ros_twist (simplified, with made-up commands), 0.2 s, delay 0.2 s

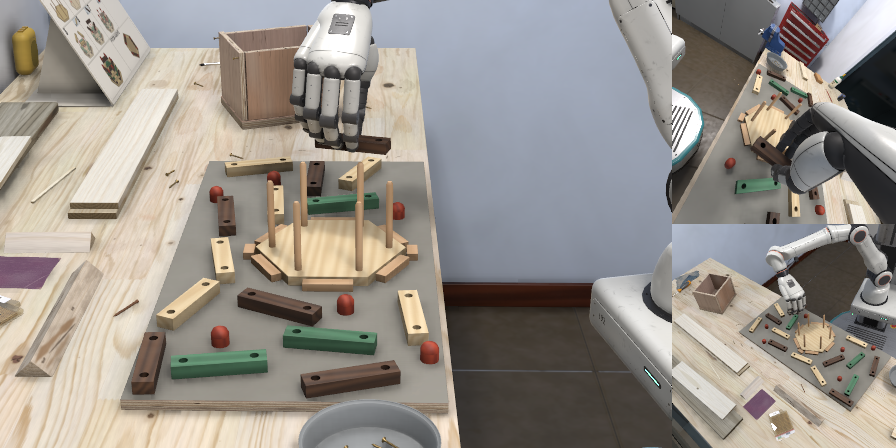R 495 -329 152, 1 -1 -100, 46 89 0, 21, tips 21 44 176, 30 88 178, 6 86 178, -18 84 173, -40 86 155. Base. Camera 829 1246 736, -18 -89 -42, -98 20 -1

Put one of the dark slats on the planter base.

twist: {linear: {x: 0.075, y: 0.090, z: 0.034}, angular: {x: -0.03, y: 0.00, z: 0.56}}
gripper: {position: 0.006}
thumb: {thumb_x: 0.000, thumb_y: 0.000, thumb_z: 0.000}
index: {index_x: 0.000, index_y: 0.000, index_z: 0.000}
middle: {middle_x: -0.001, middle_y: -0.005, middle_z: -0.005}
ring: {ring_x: 0.000, ring_y: 0.000, ring_z: 0.000}
little: {little_x: 0.000, little_y: 0.000, little_z: 0.000}
cmd_vel: {linear: {x: 0.000, y: 0.000}, angular: {z: 0.00}}
